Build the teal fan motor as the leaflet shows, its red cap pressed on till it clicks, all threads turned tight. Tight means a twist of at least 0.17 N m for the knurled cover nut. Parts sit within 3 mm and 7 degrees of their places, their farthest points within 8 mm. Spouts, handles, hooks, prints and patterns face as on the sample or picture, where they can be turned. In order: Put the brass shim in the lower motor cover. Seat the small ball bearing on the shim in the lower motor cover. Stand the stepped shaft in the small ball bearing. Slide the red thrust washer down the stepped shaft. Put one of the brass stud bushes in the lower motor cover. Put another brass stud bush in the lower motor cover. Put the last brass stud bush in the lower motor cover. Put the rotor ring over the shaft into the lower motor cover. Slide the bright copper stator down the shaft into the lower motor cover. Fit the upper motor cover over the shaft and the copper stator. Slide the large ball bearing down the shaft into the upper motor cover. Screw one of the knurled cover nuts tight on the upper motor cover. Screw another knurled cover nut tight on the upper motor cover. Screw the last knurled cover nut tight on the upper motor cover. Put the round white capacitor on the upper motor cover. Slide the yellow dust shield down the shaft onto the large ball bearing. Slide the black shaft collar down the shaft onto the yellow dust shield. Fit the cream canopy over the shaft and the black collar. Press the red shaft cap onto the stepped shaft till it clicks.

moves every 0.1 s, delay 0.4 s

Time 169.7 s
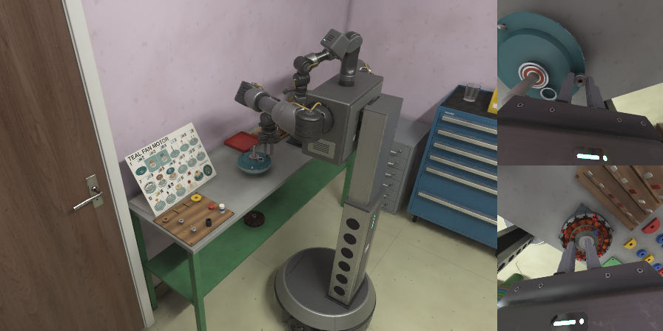C534 R570740739500600500481500598019e624647755 L525767677500600500599500513023e499664634

L499501500500552500500e500501501
L499501500500552500500e500501501
L499501500500553500500e500500501
L499501500500553500500e500500501
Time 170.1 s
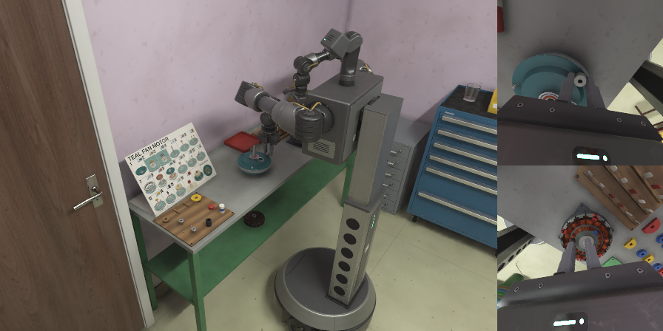C534 R571740739500600500481500598019e624647755 L525768678500600500579500439023e499664634

L499501500500553500500
L499501500500549500500
L499501500499531500500
L499501500499512500500
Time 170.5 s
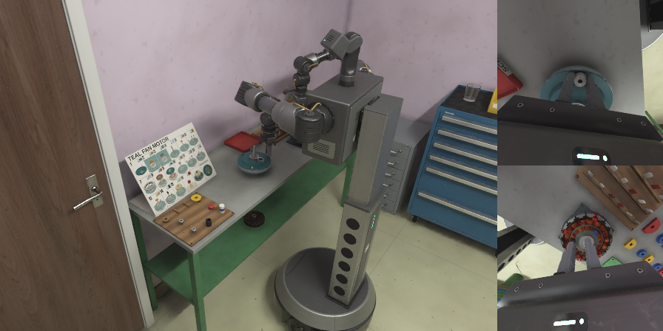C534 R571740739500600500481500598019e624647755 L525768678500600500513500401023e499664634

hold
hold
L499500500500500500500
hold
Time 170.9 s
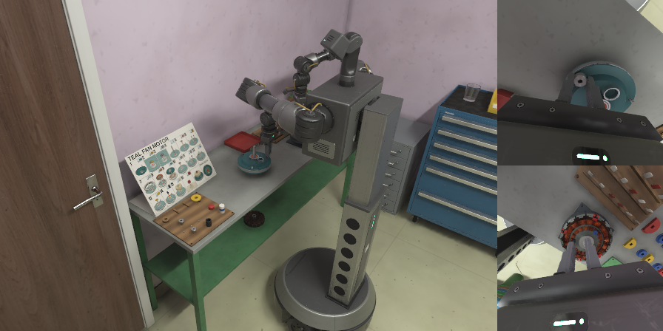C534 R571740739500600500481500598019e624647755 L525768678500600500458500409023e500661635

hold
hold
L500500500500500500500
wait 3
L500500500500500500510
L500500500500500500508
hold
hold
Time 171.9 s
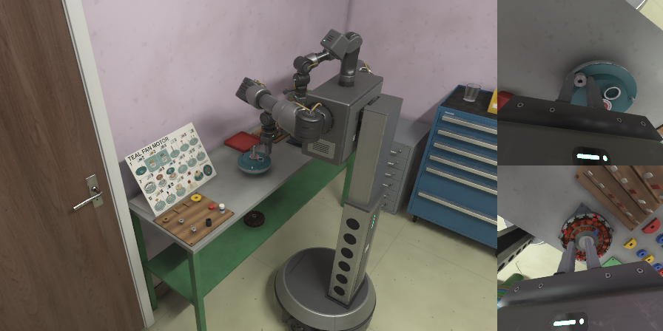C534 R570740739500600500481500598019e624647755 L525768678500600500456500410023e500661635

hold
L500500499500485501500
L500501499500463501500
L499501499500449500500
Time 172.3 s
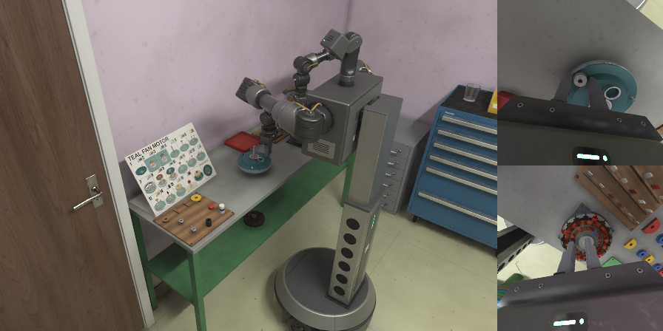C534 R570740739500600500481500598019e624647755 L525768678500600500456500410031e500661635

L499500500500446500500
L500500500500447500500
L500500500500446500500
L500500500500446501500
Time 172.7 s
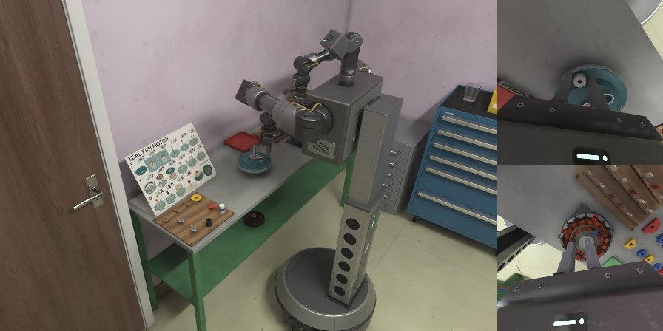C534 R570740739500600500481500598019e624647755 L525768677500600500490500400031e500663635

L501500500500446501500
L500500499500446500500
L499500499500446500500e498508498
L500500500500447501500e500502499
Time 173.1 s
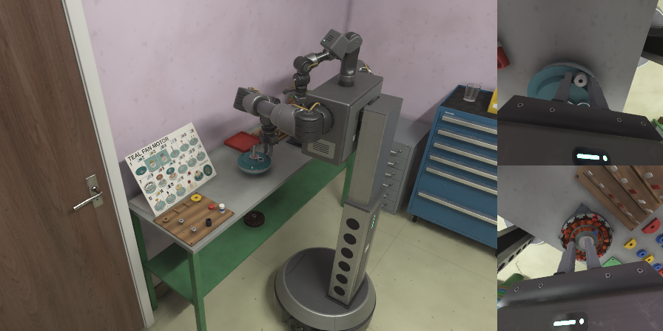C534 R570740739500600500481500598019e624647755 L525768678500600500565500424031e497670632

L501500501500446501500e501498500
L501500500500446500500
L500500500500446500500e500500500
L499500499500446501500e500498500
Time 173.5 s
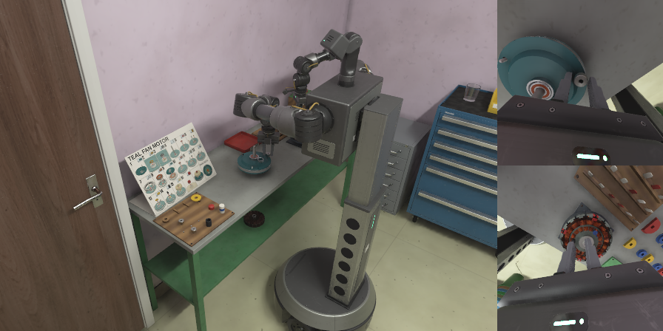C534 R570740739500600500481500598019e624647755 L525768677500600500600500504031e496675631

L500500499500446501500e501497501
L500500500500446500500e500501500
L500499500500446500500e500500500
L500500500500446500500e500499500
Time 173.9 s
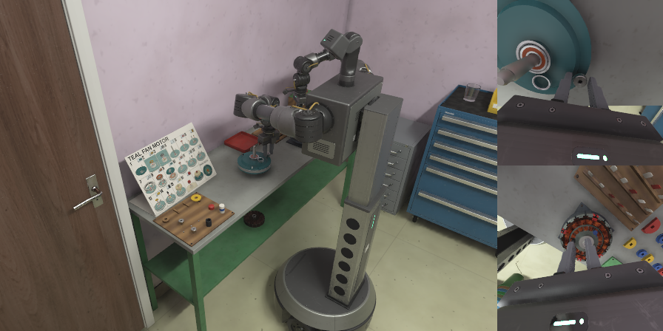C534 R570740739500600500481500598019e624647755 L525768678500600500567500575031e496675631

L500500500500446500500e500500500
L500500500500446500500e500502500
L500500499500446501500e500501500
L500500499500446501500e500498500
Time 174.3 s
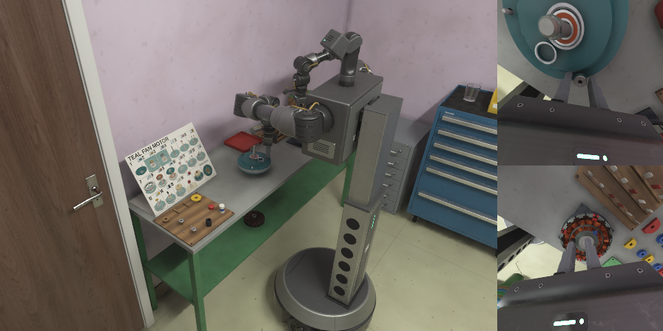C534 R570740739500600500481500598019e624647755 L525768677500600500502500600031e496675631

L500500500500446500500e500500500
L500499500500446500500e500499500
L500500500500446500486e500501500
L500500500500446500500e500502500
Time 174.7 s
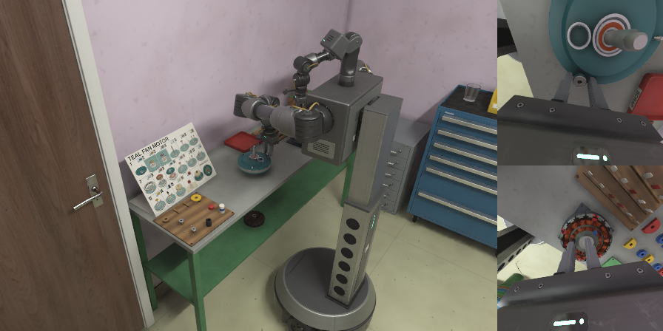C534 R570740739500600500481500598019e624647755 L525768677500600500430500571031e496675631

L500500500500446500500
L500500499500460500500
L499500499500482500500
L500500499500510500500
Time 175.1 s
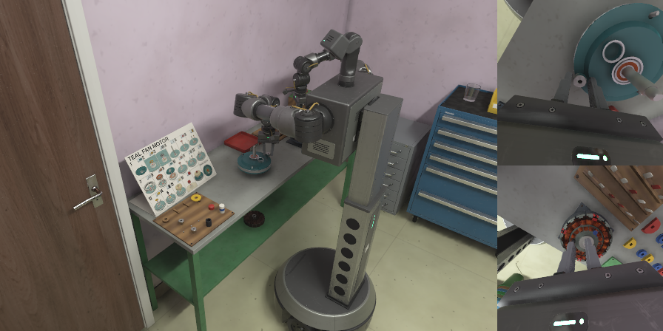C534 R570740739500600500481500598019e624647755 L525768678500600500400500499031e496675631

L500500499500536500492
L500500499500551500500
L499500499500555500500e502483504
L499500499500556500500
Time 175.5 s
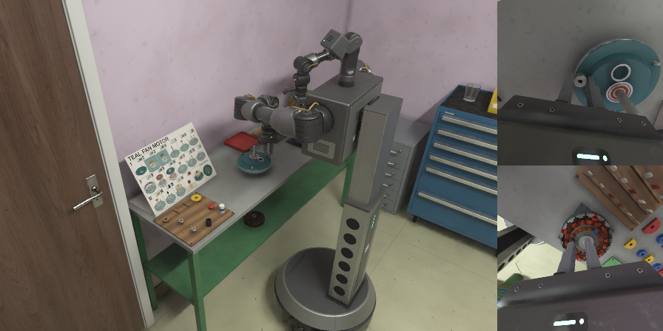C534 R570740739500600500481500598019e624647755 L525768678500600500410500456023e495678630

L499500499500556500500
L499500499500555500500
L499500499500555500500e506482507
L499500499500556500500
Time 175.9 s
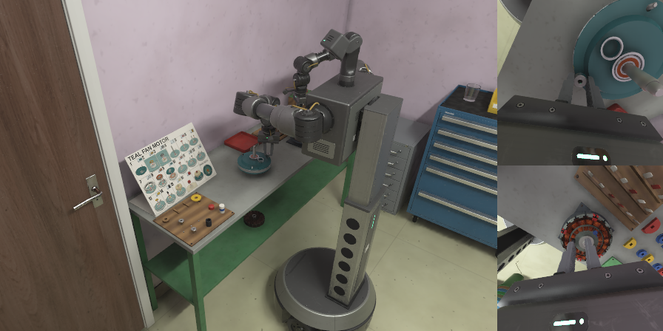C534 R570740739500600500481500598019e624647755 L525768678500600500404500527023e496673631

Re501500500 L499500499500556500500e504491503
L499500499500555501500e503496501
L499500500500555500500e502497502
L499500500500556500500e500502501
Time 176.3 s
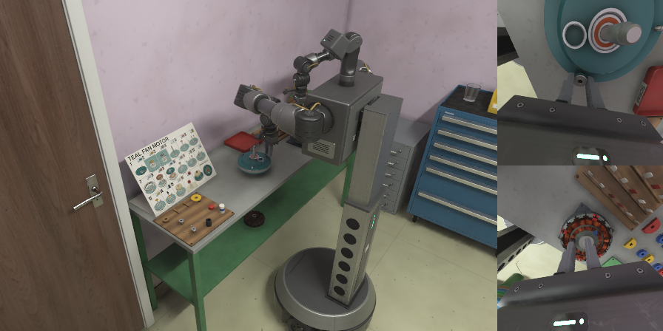C534 R570740739500600500481500598019e624647755 L525768678500600500454500589023e498667633

L499500500500555500500e500502500
Re500499500 L499500500500555500500e500500500
Re501500500 L499500500500555500500e500499500
Re501500500 L499500500500555500500e500499500
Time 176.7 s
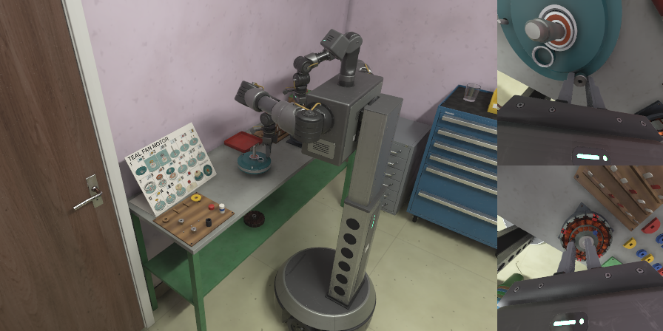C534 R570740739500600500481500598019e624647755 L525768678500600500534500594023e499664634

L499500500500555500500e500501500
L499499500500555500500e500500500
Re499499500 L499499500500555500500e500498500
Re499500500 L499499500500555500500e500499500
